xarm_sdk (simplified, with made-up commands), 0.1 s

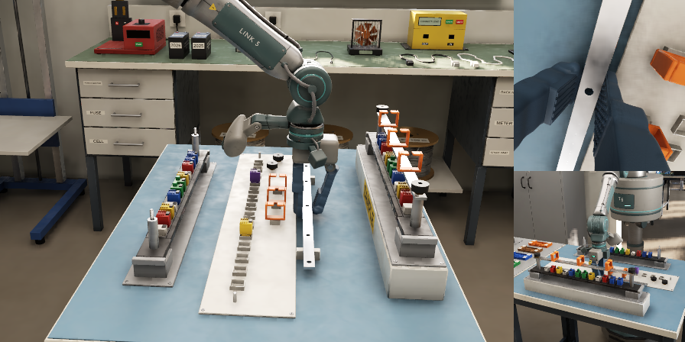R 720 211 13, -1 0 -100, -98 -18 1, 17. Base. Camera 875 -800 504, -22 90 -38, 97 24 1
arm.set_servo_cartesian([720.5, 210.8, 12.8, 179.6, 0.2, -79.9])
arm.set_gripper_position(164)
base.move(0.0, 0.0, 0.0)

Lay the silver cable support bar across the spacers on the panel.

arm.set_servo_cartesian([718.0, 210.2, 33.0, 179.6, 0.2, -79.9])
arm.set_gripper_position(0)
base.move(0.0, -0.1, 0.0)
